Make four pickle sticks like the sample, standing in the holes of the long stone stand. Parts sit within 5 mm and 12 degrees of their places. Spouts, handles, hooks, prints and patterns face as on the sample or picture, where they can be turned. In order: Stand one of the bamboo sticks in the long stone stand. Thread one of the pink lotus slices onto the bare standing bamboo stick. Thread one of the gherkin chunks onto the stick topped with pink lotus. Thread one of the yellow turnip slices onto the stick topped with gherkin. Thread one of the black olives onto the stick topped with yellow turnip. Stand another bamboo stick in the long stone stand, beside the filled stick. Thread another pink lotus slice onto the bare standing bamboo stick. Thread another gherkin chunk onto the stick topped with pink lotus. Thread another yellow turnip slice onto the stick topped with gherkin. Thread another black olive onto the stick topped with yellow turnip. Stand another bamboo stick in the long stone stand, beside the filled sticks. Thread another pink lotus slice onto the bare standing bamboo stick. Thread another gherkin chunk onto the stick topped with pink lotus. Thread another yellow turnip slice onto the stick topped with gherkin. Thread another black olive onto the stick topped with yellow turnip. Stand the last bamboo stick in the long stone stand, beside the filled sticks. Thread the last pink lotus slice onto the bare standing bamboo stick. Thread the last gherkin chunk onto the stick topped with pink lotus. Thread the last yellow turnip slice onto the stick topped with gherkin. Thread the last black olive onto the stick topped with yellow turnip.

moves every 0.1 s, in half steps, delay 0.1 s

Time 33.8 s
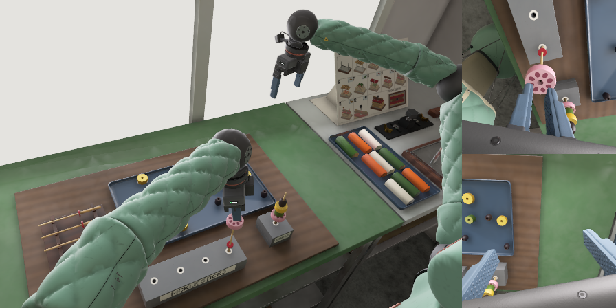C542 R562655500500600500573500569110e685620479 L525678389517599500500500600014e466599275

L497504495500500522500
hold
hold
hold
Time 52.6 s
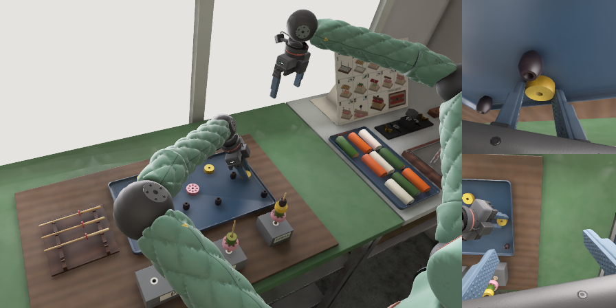C542 R562655500500600500573500569110e685620479 L541726472549587493514500599035e475643359

hold
L501498497
L499494496
L499482496
L499464496
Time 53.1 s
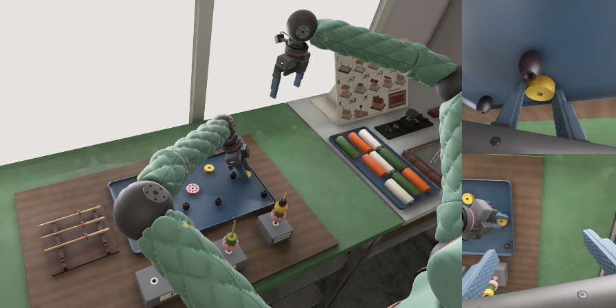C542 R562655500500600500573500569110e685620479 L541726472549587493514500599035e475643359

L501440494
L498422487e506474494
L490412468e495462475
L482416445e482462456
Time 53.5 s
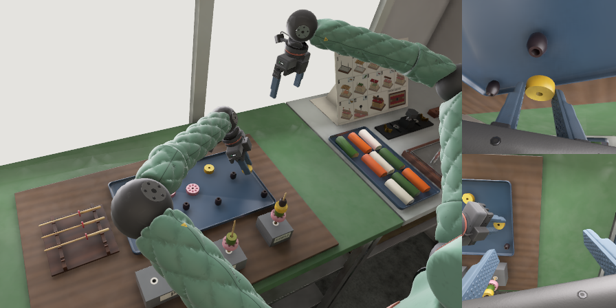C542 R562655500500600500573500569110e685620479 L541716471549587493514500599035e475638356

L473430421e467470438
L468446406e461478425
L466456400e461482420
L467456397e461486418
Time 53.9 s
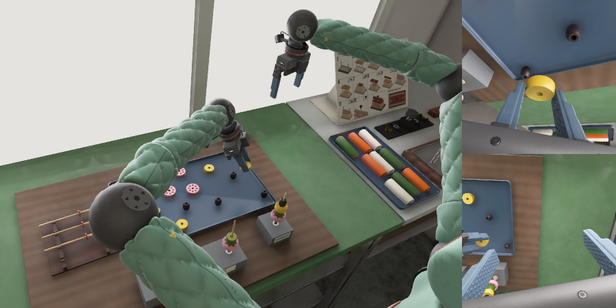C542 R562655500500600500573500569110e685620479 L535701454549587494513500599035e466627337

L468458399e464486415
L469460400e468488418
L468460399e471492414
L466458400e472494413
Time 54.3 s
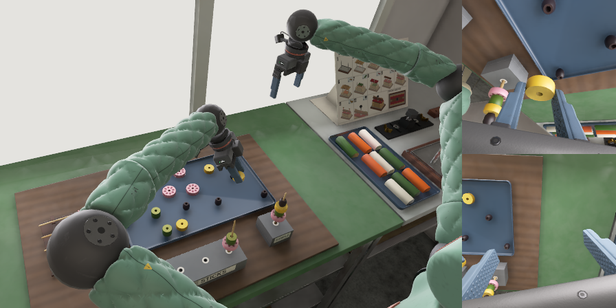C542 R562655500500600500573500569110e686620479 L528693434549587493514500599035e459622316

L466460400e476496410
L465458398e478498406
L467458397e480502407
L467458401e483504407
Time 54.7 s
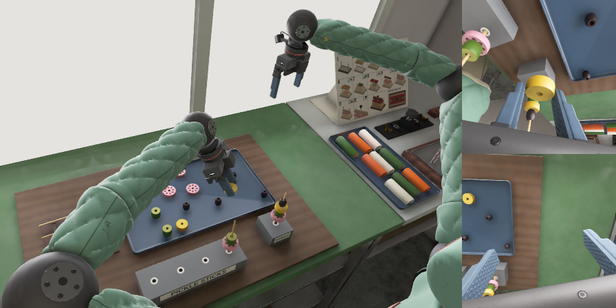C542 R562655500500600500573500569110e686620479 L521685414550587493513500599035e454621294

L469462408e489504416
L473468417
L479474437
L486480454
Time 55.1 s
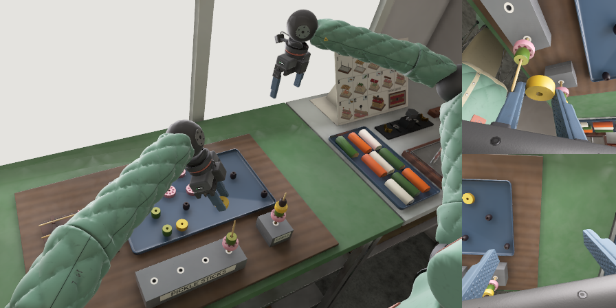C542 R562655500500600500573500569110e686620479 L516679397549587493514500599035e453621280

L491486470
L494490480
L498494489
hold
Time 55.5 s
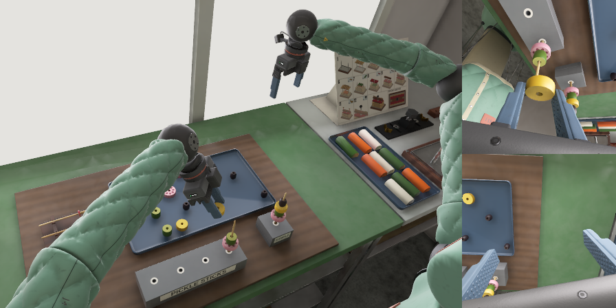C542 R562655500500600500573500569110e685620479 L513676391550587493514500599035e452622272

hold
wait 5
L514500495
L529500493
L543500492e503490515
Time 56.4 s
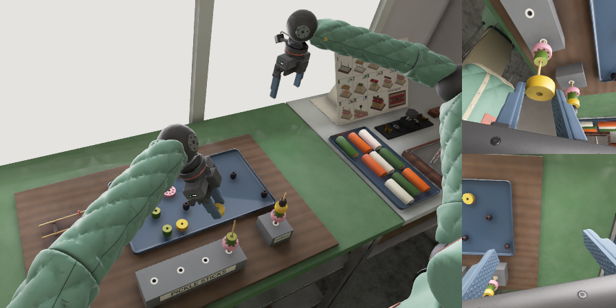C542 R562655500500600500573500569110e685620479 L515676390550587493514500599035e452622272

L549500491
L545502491
L532506493
L518512495
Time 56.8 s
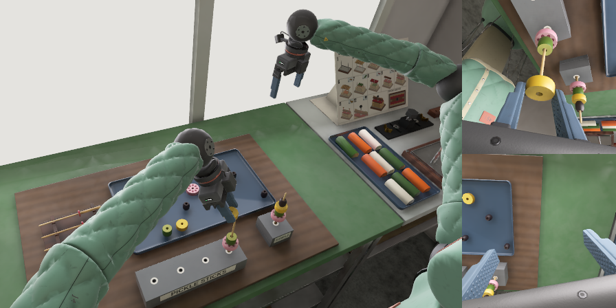C542 R562655500500600500573500569110e685620479 L524677389549587493514500599035e453619274

L509516496
L503518498
L501516497
L501516497
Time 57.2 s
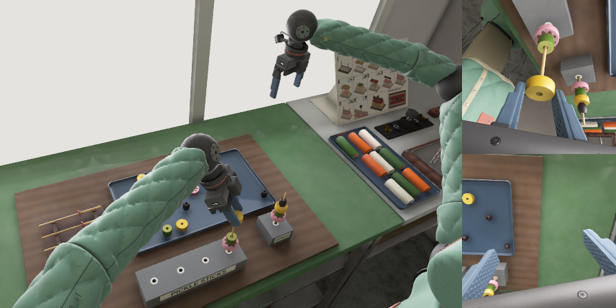C542 R562655500500600500573500569110e685620479 L525680389550587493514500599035e453620275

L501514497
L501510497
hold
hold
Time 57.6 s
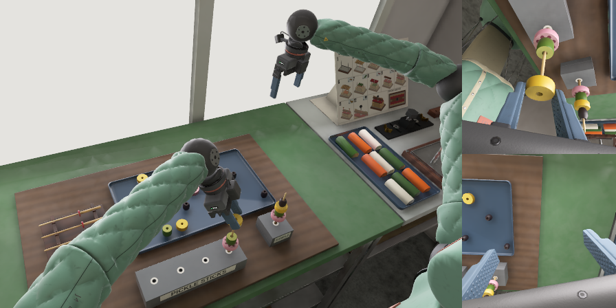C542 R562655500500600500573500569110e685620479 L525683389550587493514500599035e452622275

hold
L499510496e498504508
L499524496e495510511
L501538497e493516514
L501546497e490522517
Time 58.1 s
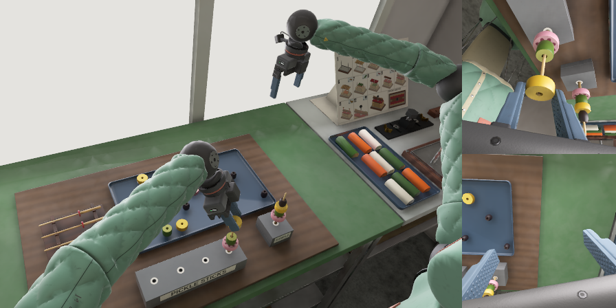C542 R562655500500600500573500569110e685620479 L525686389550587493514500599035e452623276

L501550497e490524517
L501546497e490522517
L501538497
L501530497
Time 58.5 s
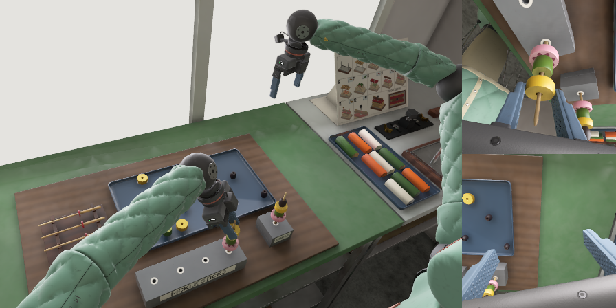C542 R562655500500600500573500569110e685620479 L525695389550586493514500599035e451626277

L502518496
hold
hold
hold
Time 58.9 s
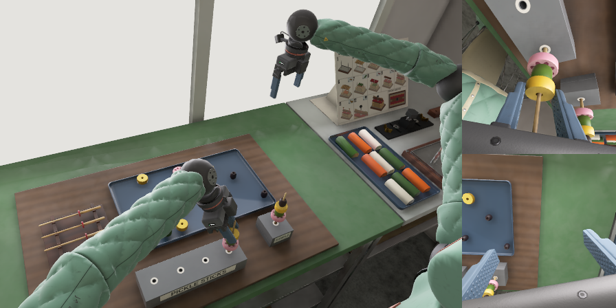C542 R562655500500600500573500569110e685620479 L525698389550587493514500599035e450627278

L501500497500500500516
L501498497
L501496497
hold
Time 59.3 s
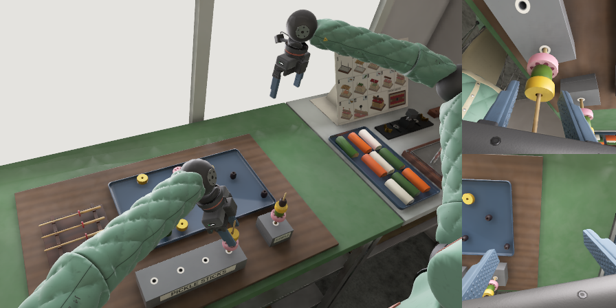C542 R562655500500600500573500569110e685620479 L525698389550586493514500599051e450627278

hold
hold
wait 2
L484492498
L467484501
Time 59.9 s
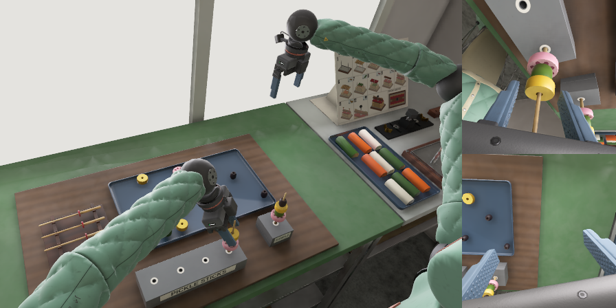C542 R562655500500600500573500569110e685620479 L525698389550587493514500599051e450627277

L447470504
L441458506500500500495e500500493
L460438512e506486506
L491428526501498502500e511472524
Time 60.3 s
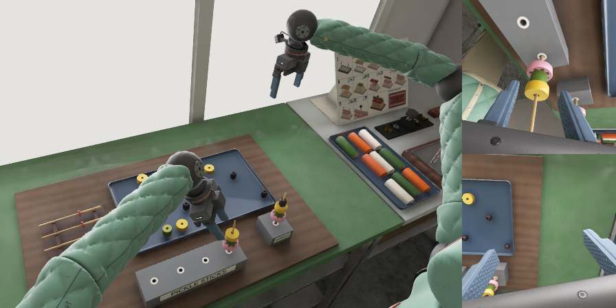C542 R562655500500600500573500569110e685620479 L516693390550586493514500599051e450627274

L528458551501494502500e512474560
L551504572500492500495e511484591
L563538583499492498500e509498610
L562542584500492500495e512502610
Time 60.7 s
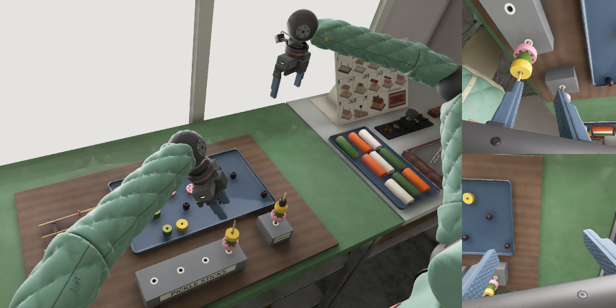C542 R562655500500600500573500569110e686620479 L519686400550587495511500599041e453622283

L560544582502492499500e515506611
L561544579503490501500e519510610
L561544579503490501500e522512608
L561544579503490501500e526514610
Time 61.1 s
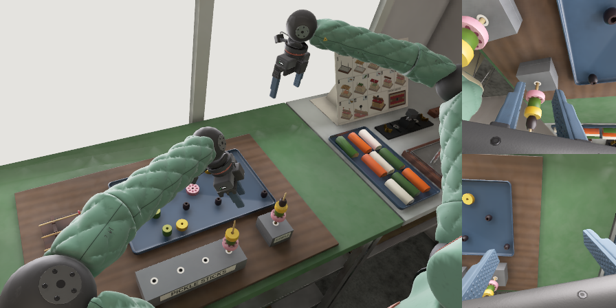C542 R562655500500600500573500569110e685620479 L532695417550587497505501600036e456621304

L563544583502492499500e529518611
L562544584500492500497e532524611
L560546582500490500500e537524608
L556542576503490501500e537524598
